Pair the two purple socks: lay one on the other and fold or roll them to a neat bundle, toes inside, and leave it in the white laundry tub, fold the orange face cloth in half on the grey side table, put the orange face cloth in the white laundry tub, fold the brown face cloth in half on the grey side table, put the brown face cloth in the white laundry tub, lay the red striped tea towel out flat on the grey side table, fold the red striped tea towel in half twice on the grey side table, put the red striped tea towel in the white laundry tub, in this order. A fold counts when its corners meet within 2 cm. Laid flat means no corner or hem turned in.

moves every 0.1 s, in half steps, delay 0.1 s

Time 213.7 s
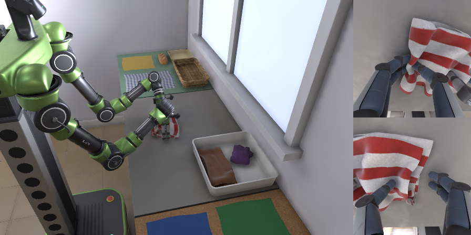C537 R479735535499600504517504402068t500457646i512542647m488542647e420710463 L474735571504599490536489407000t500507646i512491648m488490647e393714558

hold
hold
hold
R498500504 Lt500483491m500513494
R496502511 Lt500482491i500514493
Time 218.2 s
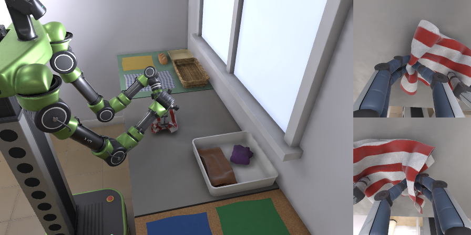C537 R478726543498599510517511402001t500490647i512508648m488509648e422707467 L474726572512599493537490408000t500507646i512490647m488490647e393714558

hold
Ri500485493
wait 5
R515468480499500493500 L512468480505496491500
R530440460498498488500 L527440460512494483500
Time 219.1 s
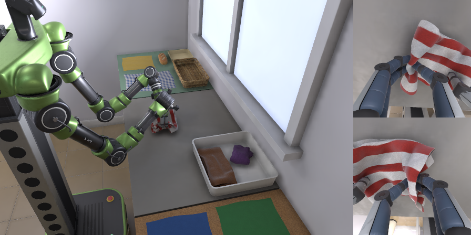C537 R478726543498599510517510402001t500490647i512508648m488509648e422707467 L474726572512599494537490408000t500507646i512490647m488490647e393714558

R546418439497498484500 L541418443515492477500
R553418429497498484500 L550418431514492479500
R564432417499498486500 L561432420510494487500
R575448408500498487500 L572448408
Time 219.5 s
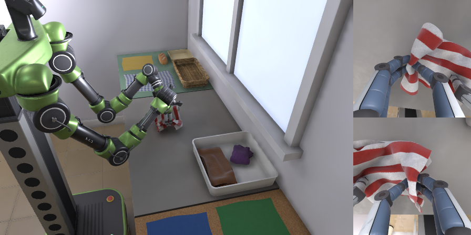C537 R486714533507599509518508402001t500490647i512508648m488509648e426706467 L481714563523597502540492409000t500507646i512490647m488490647e395713556

R586466394501498489500 L583464396501500502500
R593476386501496489500 L590474386498504504500
R596484381501496489500 L594480380496506508500
R598484379501496489500 L595484379495506509500
